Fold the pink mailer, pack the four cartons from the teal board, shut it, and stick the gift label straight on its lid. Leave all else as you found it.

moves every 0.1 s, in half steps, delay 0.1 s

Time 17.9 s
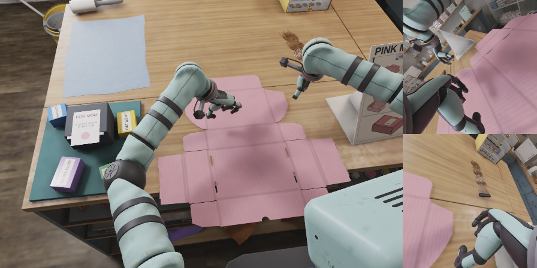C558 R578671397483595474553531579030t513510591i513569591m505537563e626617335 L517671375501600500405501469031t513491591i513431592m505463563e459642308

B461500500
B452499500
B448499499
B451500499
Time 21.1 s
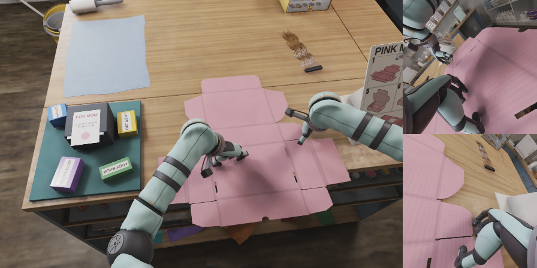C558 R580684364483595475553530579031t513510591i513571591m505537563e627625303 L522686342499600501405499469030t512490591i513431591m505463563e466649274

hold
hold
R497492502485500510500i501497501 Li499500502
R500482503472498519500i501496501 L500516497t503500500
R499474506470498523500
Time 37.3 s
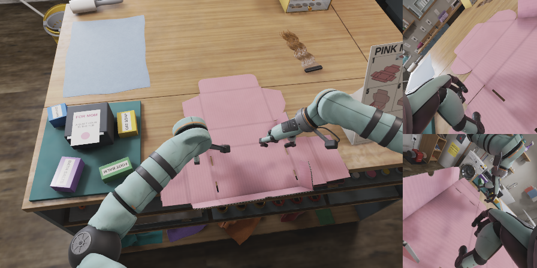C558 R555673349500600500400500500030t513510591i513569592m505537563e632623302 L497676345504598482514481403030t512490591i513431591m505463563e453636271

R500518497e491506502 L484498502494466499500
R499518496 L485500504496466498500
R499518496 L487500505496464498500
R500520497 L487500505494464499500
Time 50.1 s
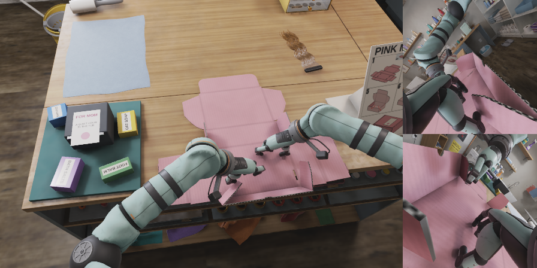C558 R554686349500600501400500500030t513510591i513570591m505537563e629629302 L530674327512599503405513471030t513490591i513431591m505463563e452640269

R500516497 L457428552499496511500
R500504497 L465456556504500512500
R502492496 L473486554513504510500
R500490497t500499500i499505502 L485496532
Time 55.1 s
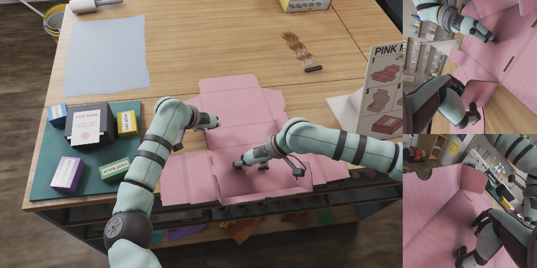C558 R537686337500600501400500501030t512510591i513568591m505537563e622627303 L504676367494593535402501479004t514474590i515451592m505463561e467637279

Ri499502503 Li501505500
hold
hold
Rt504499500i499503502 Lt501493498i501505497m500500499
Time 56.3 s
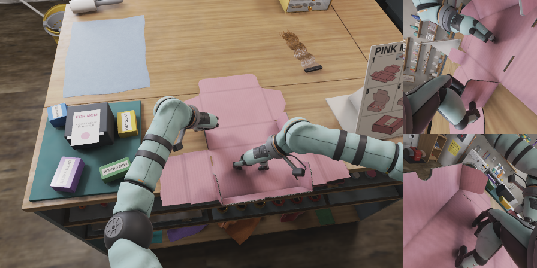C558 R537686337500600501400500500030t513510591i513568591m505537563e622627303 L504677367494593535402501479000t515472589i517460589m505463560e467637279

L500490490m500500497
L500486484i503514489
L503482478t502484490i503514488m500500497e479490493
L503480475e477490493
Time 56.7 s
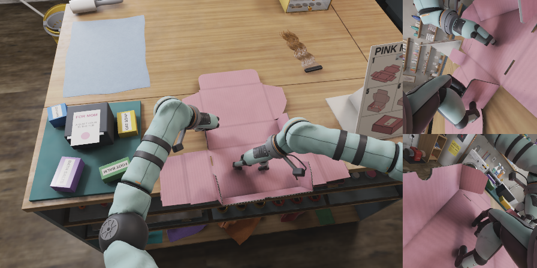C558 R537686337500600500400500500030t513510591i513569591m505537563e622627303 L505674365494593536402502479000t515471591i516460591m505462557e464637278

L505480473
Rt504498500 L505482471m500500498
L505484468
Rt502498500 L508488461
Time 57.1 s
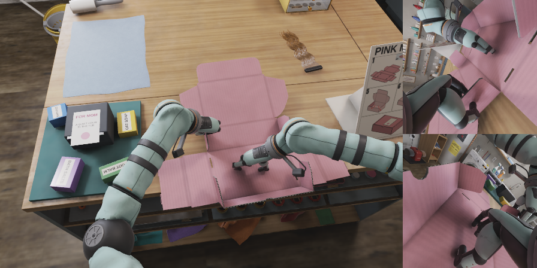C558 R537686337500600500400500500030t515510591i513569591m505537563e622627303 L505672360494593536402501479000t515472591i517460591m505462555e458636275

L509492453
Rt500498500 L510500444498502501500m500500498
L508512443
Rt499498500i498503502 L507520451
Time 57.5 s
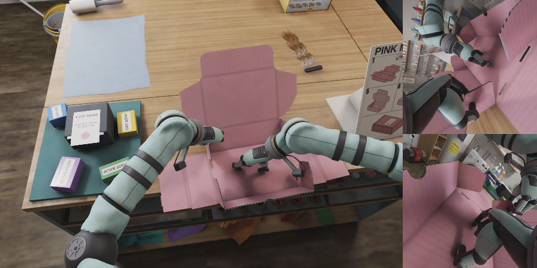C558 R537686336500600500400500500030t515510591i513569591m505537563e622627303 L507670349493593536402501480000t513471591i517460591m505462554e451636270

L506524465
Rt499498500 L506524478
L502522486497500500500
Rt498498500 L501520492
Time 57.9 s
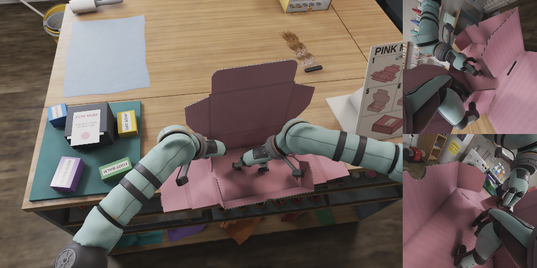C558 R537686336500600501400500501030t515510591i513569591m505537563e622627303 L509673342494593536402501480000t514472590i517460590m505462553e447638265

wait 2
R504518502t498498500
Rt497498500
R507506499500496500500
R509484495500494500500
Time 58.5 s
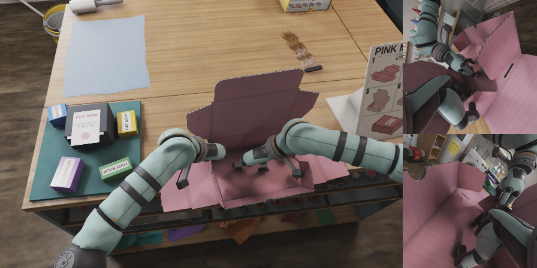C558 R537686336500600501400500501030t514510591i513569591m505537563e622627303 L509674341494593536402501480000t514472590i517460590m505462553e447639265

R512460493499494498500t499499500
R515442496500494500500t501501500i500498499
R524430499506492501500
R541420506517490502500i501497498
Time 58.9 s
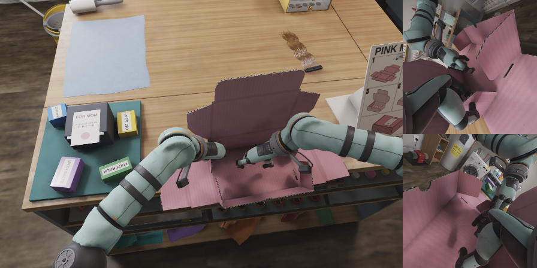C558 R539679336500600501400500497033t512508591i512572593m505537563e625624304 L509674342494593535402501480000t514472590i517461590m505462553e446638265

R558422516522488503500e556458487
R570432521525488503500
R577454521527490502500
R580480518522492498500
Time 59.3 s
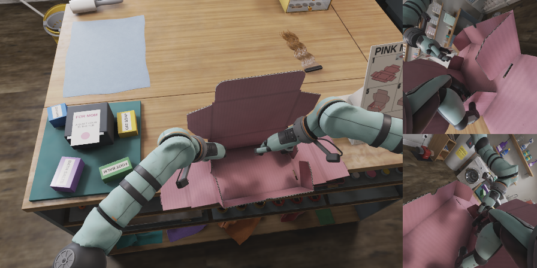C558 R550662339497599516401499489031t513509591i513569591m505537563e638615301 L509674342494593535402501480000t514472590i517461590m505462553e446639265

R571496516519494495500
R557502514518496494500
R537512514518498496500
R514530517517498499500
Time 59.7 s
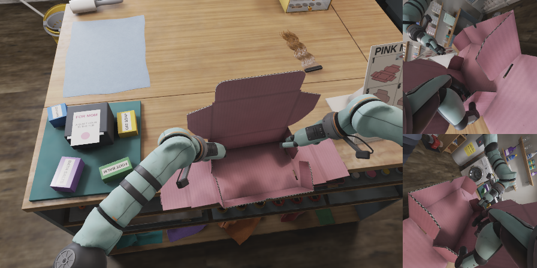C558 R566660344498595532401503484031t513509591i513569591m505537563e650614296 L509674342494593535402501480000t514472590i517461590m505462553e446639265

R500546526518500501500
R495558532518500504500
R487556528515500503500e483538508
R476548524512500503500e473532511 Lt504483491
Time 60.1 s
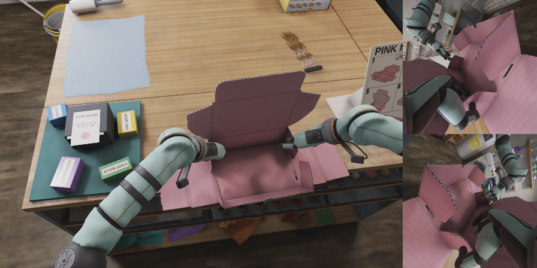C558 R567670350496589544401504484031t513509591i513569591m505537563e650621295 L509674342494593535402501480000t514472590i517461590m505462553e446639265

R473542521510500503500
R480538520507500502500
R488534520506500501500
R494532518
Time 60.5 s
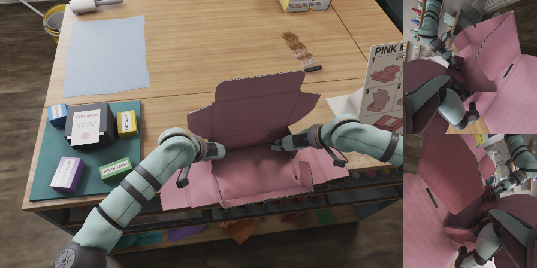C558 R562680356494586550401503484031t513509591i513569591m505537563e645628297 L509674342494593535402501480000t514472590i517461590m505462553e446638265

R497528515
R496524511
R498518507
Rt500501500
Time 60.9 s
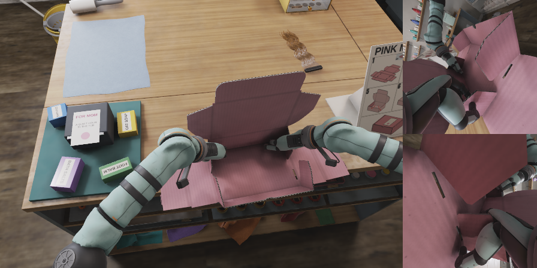C558 R561685359494585552401502484030t513509591i513568590m505537563e642632298 L509674341494593535402501480000t514472590i517461590m505462553e446638264

hold
Ri500501502
hold
Le507518499
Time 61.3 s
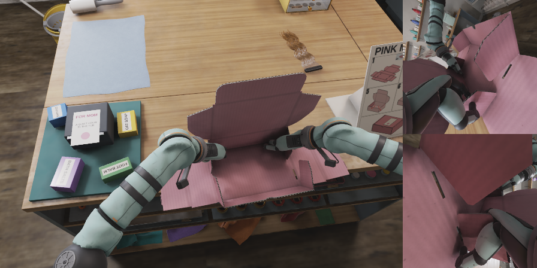C558 R561685359494585552401502484029t512510591i513568590m505537563e641633298 L509675341494593535402501480000t514472590i517460590m505462553e447639265

L500504503e520550497
Ri500502503 Le533574494
Le543578494
L500504503e553576494
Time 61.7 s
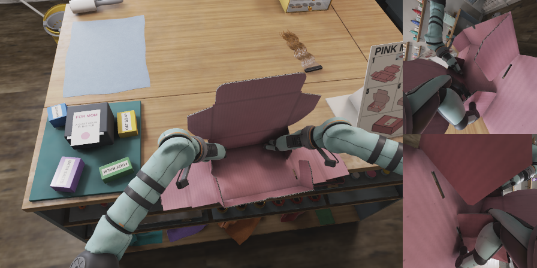C558 R560685359494585552401502484029t512510591i513567590m505537563e641633298 L509675341494593535402501480000t514472590i517460590m505462553e450648264

Ri499503503 Le563572496
Le572566497
Ri499504502 Le577558498
Rt500499499 Le557538498
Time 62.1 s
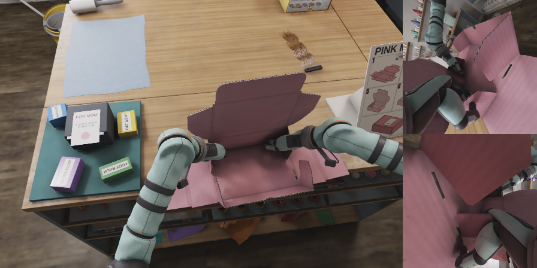C558 R560685359493585552401502484029t512510591i513567591m505537563e641633298 L509674341494593535402502480000t514472590i517460590m505462553e463663263

hold
R501514504i499504502
Rt501499500i499504503
hold
Lt503489495i502509493
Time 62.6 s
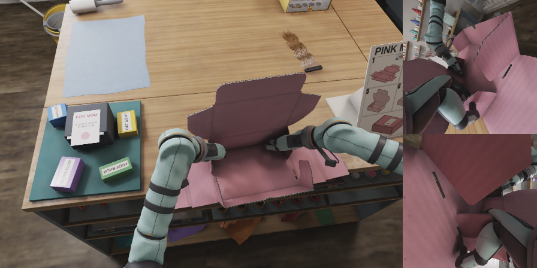C558 R561685359493585552401502484030t513510591i513568591m505537563e641633298 L509675341494593535402501480000t514472590i517460590m505462553e470667263

Ri499505503 Lt501497499i501502499
Lt500501500i500499500
Lt500502500
L498504501t500503500i499498501
Lt500503500i500497501
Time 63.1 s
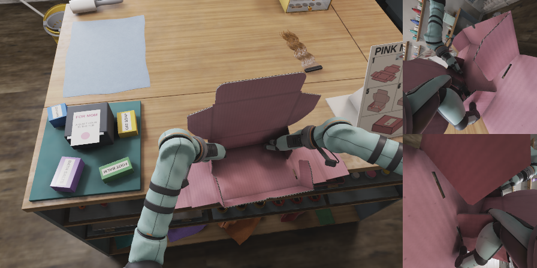C558 R561685359493585552401502484030t513510591i513568591m505537563e641633298 L509675341494593535402501480000t514473590i517459590m505462553e470667263

Ri499506503 Lt500507501i499490501m500500502
Lt499510501i498484500m500503505
Lt499514500i497480500m500501509
Lt499514504i497480500m500501507
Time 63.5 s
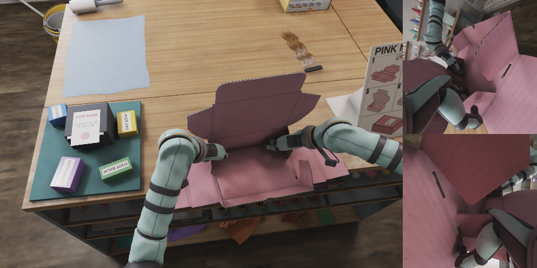C558 R561685359493585552401502484030t513510591i513568591m505537563e641633298 L509675341494593535402501480013t514481591i516448591m506463554e470667263

Ri499506503 Lt499510503m500500507
Lt499505501m500500504
Lt499500498m500500502
Lt499497497
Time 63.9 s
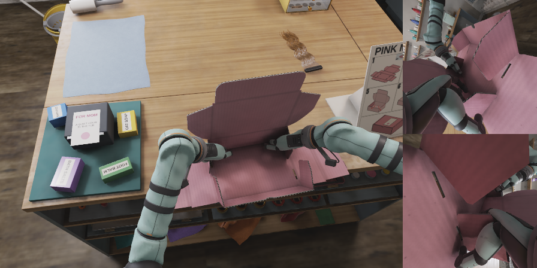C558 R561685359493585552401502484031t513510591i513569591m505537563e641633298 L509675341494593535402501480033t513493593i513431591m505464563e470668263

hold
Lt501498499
L499490498
L500464490498496497500t501500500
Rt499501500 L500442480498494494500
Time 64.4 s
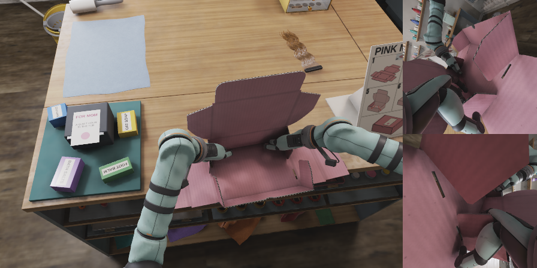C558 R561685359493585552401502484031t513510591i513569591m505537563e642633298 L509674341494593535402501480030t513490591i513431591m505464562e470667263

L498434468497492492500
Rt499501499 L493442462495490491500e475488497
L484466464498486484500
Rt500500499 L473492465497482477500
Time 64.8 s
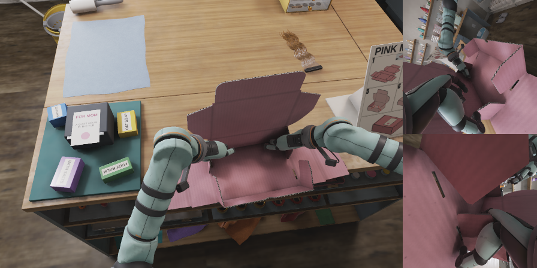C558 R561685359493585552401502484030t512510591i513569591m505537563e642633298 L508662334496594533404506474030t513490591i513431591m505464562e464664263

L456502466497480474500
L444502465499480473500
Rt501499500 L440504463501480472500e482538435
Rt501498500 L442504464501478472500e491540433
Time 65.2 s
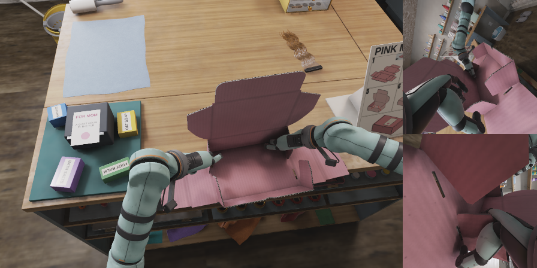C558 R561685359493585552401502484029t512511590i513569591m505537563e642633298 L500660326509594534411523460030t513490591i513431591m505464562e459671252

Ri500505502 L451506467499478473500e496536437
L463508468500478474500e506536439
L474510467504476479500e520542438
L480516465509476483500
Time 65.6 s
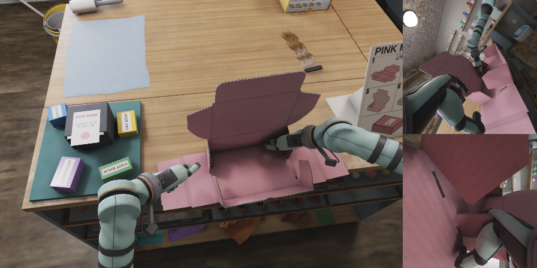C558 R561685359493585552401502484031t513510591i513569591m505537563e641633298 L490662318523590538426541447030t513490591i513431591m505464562e458679237

L482524464510476484500
L480532462510474484500
L481540456512474483500
Rt500500499 L483548452512476483500
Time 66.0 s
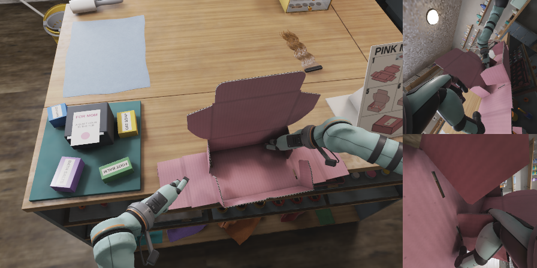C558 R561685359493585552401502484031t513510591i513569591m505537563e641633298 L486666310525583550443554438030t513490591i513431591m505464562e468689221

Ri500504502 L485558451510476484500e578522396
Rt499500499 L487564451512474486500e567508384
Rt499499500 L492570448512472486500e560494379
L497576444513474485500e556482380
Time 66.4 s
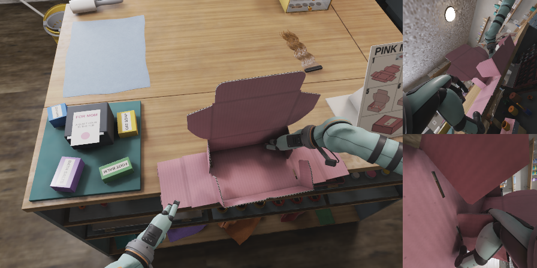C558 R561685359493585552401502484030t513510591i513569591m505537563e641633298 L483678299524574563463567435030t513490591i513431591m505464562e486694199

L502580445513474485500e552470388
L503574452511476489500e543468413
L502542473505486493500e524480456
Le506494488
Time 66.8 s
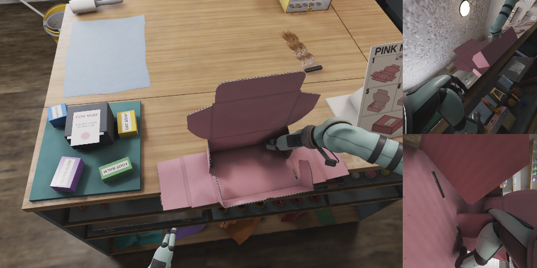C558 R561685359493585552401502484031t512509591i513569591m505537563e641633298 L483695288518565574484576437030t513490591i513431591m505464562e498689175

Rt500501500 L498502501500500500500
hold
hold
Li500500501
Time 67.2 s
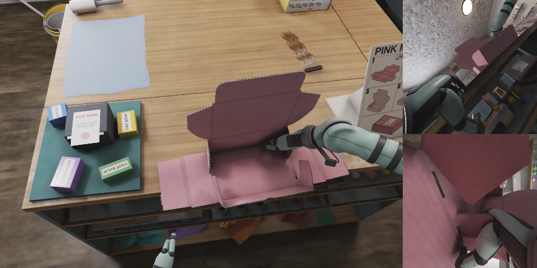C558 R561685359493585552401502484030t512510591i513569591m505537563e641633298 L483697286517564575486577437030t513490591i513431591m505464562e499688174

Rt501500500 L500498503t500502504i500497505m499500505
Lt502508510i501490512m499496521
Rt501500499 Lt499515513i502483512m498475538
Lt498517509i503487508m498456537
Ri500504503 Lt499513504i504491502m497456524
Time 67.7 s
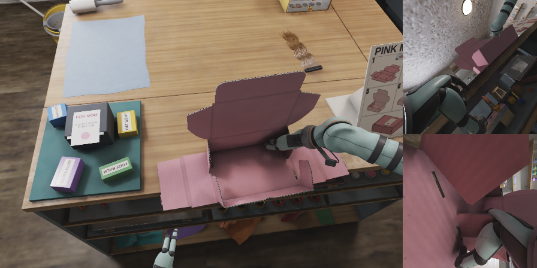C558 R561685359493585552401502484030t513510591i513569591m505537563e641633298 L483697287517564575486576437052t514500603i514416604m503454591e499688174

Lm501470507
Lt501503499m501482500
Li501499500
Rt499499500
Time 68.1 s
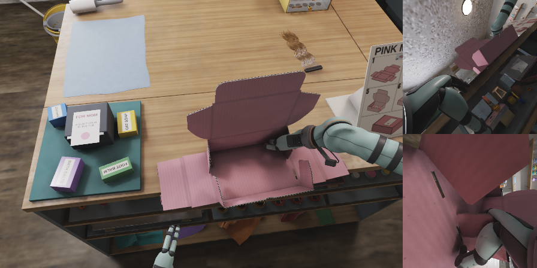C558 R561685359493585552401502484029t513511591i513569592m505537563e641633298 L483697287517564575485576437081t513510603i517411604m503414606e499688174

Ri500504502
R501516502499500496500 L499504511502500499500e491504505
R500514503496500495500t500499500 L496522534506500498500e470510521
R500514503493500495500 L492530552506500498500e452514535
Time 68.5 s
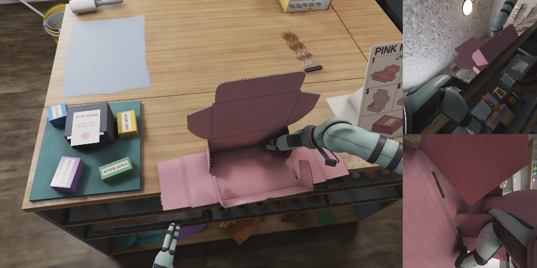C558 R561685359493586551401502484030t513510591i513569591m505537563e641633298 L483698288518563575486577438081t513511603i518411604m503410605e498689175

R500514503492500496500 L488518560e438510541
R501514502492500496500 L488506555500500500500e439506542
R501516502492500496500 L490502546e460506536
R501516502493500495500 L493494533e477504528
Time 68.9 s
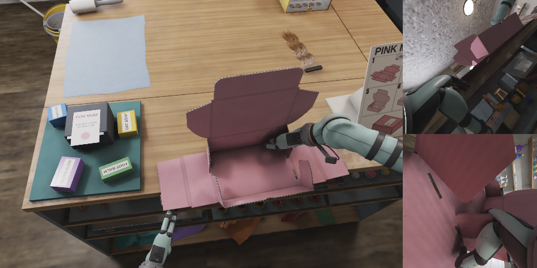C558 R561685359494588546401502484031t513509591i513569591m505537563e640632298 L480702300518562577486579440081t513510603i518411604m503410605e486691183

L498478517e480498510
L501466504500500500500e476494498
R501516502 L502458499499504496500e469492496
L503450500497508490500
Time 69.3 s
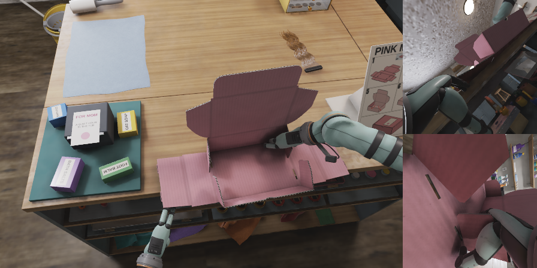C558 R561685359495589545401502484031t513509591i513569591m505537563e639632299 L480697303519562577486579440081t513510603i518411604m503410605e480691186

L512438503496510482500
L521434504496510478500
Rt500501500 L525440506495510481500
L528450506495510484500
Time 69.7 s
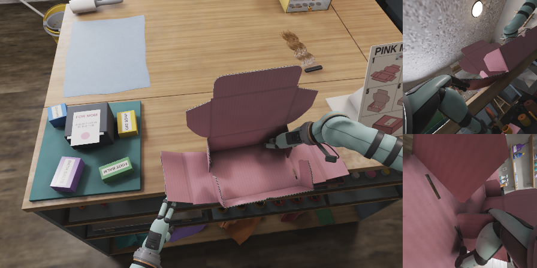C558 R561685359495589545401503484031t513509591i513569591m505537563e639632299 L483684304532560573492578438081t513510603i518411604m503411605e472689187

L529458505495510484500
L529464505495510484500e502506519
L529470505495508484500
L532472503495508484500i501498499
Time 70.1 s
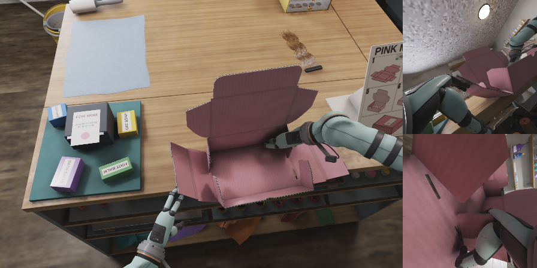C558 R561685359495589545401503484030t513510591i513569591m505537563e639632299 L490676305545559568498576436081t513510603i517412605m503410605e470689191

L534474501496508485500
L541476504496506482500
Rt500499499 L553474507495504481500
L561476506494502482500i502496499
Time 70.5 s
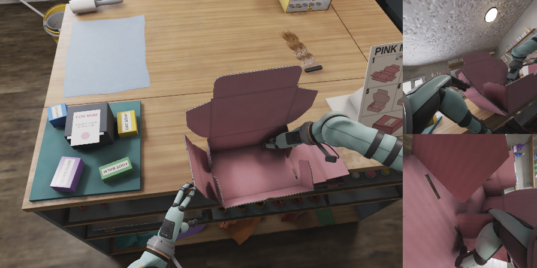C558 R561685359495589545401503484030t513510591i513569591m505537563e639632299 L498670305555554564505574433081t513510603i517413605m503410605e473691195

L559478507495500487500i502495498
L552480508497496492500e553514519
Ri500504501 L545482508498494497500e544510514
L535486506498494497500e530506509
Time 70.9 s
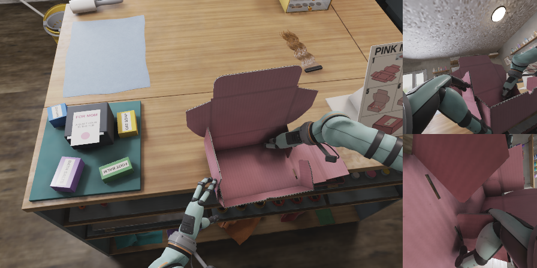C558 R561685359495589544401503484030t513510591i513569591m505537563e639632299 L511666307559551563512571431081t513510603i518412605m503410605e484694199

L518492504i501496498e514502505
hold
Li501495498
hold
hold
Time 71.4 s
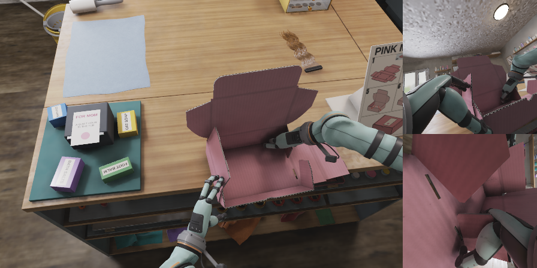C558 R561685359496589544401503484030t513510591i513569591m505537563e639632299 L514664308558551564515571431081t513510603i518411604m503410605e488695201

Ri500503502
hold
L500500503503500500500t499491502i500502501m500503500
R501514502504498499500 L503506510516496500500t499486501i500509501m500509500e479498493
R500514500508498501500 L505512519524494502500t500484501i500512501m500512500e465494492
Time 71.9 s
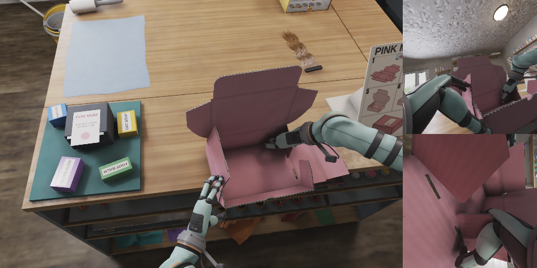C558 R561685359495589545401503484030t513510591i513569591m505537563e639632299 L514664308558549565515572433081t513507604i518411604m503412605e488695201

R500514500510500500500t501498500 L505508519518496501500t500489500i500512501m500512500e473496501
R501514502510500500500 L505504516511498501500t500501500i500510501m500506500
R501514502511500501500i500504503 L508500514507498499500t500495500i500504501m500499500
R501514502510500500500 L510498515506498501500
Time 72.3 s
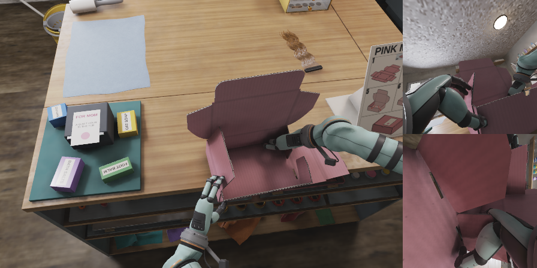C558 R560685359494586551401502484031t513509591i513568591m505537563e641633298 L514666312555541573516581443062t513497604i518421605m503424605e482694200

L510498515502498503500t500489500i500506501m500502500
Rt500500499 L508498514498496504500
L508498514497494505500
Rt499501499 L508500514497494505500t500494500i500504500m500502500
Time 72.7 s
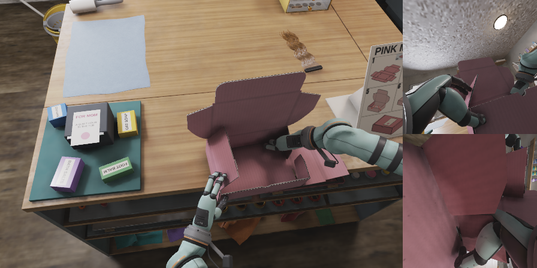C558 R560685359493584554401502485031t513509591i513568592m505537563e642633298 L516665314552541575516581444054t513491605i517425606m503424605e486695202

L510500513492494506500e537504514
L510500513486494508500e536504520
Ri501504502 L508500514482496509500e528502523
Ri501504501 L507502512479496509500t501494500i501503500m500503500e520500525
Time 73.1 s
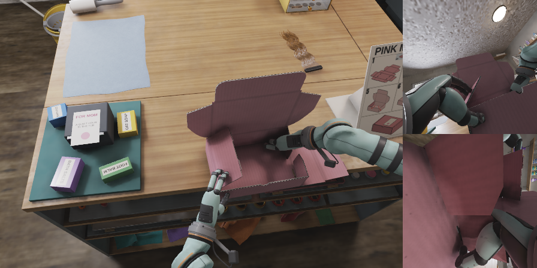C558 R560685360493584554401501485030t513510591i513569592m505537563e642633298 L517666316547548574515578439050t512489605i517427606m503426605e493696205

L503502510476496508500e508500529
Rt500499500 L500502510473496508500i500503500m500503500e497500535
L497502510472496507500e489498541
L497502510472498507500t501498500e482496545
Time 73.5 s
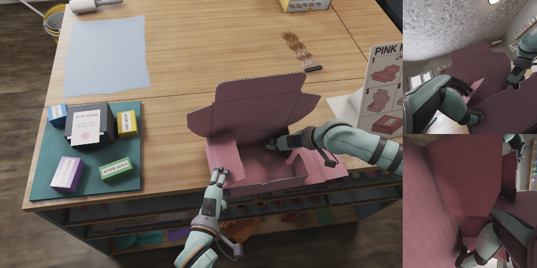C558 R561685360493584554401502485030t513510591i513569591m505537563e642633298 L517666317542563565513567427046t512487605i518429606m504428605e494696211

L497502510472498507500t501499500i499500500e477494548
L497502510472496507500i500499500m500501500e474492551
L501502507473496511500t500500499e476490554
L504502505474496513500t499500500e480486556
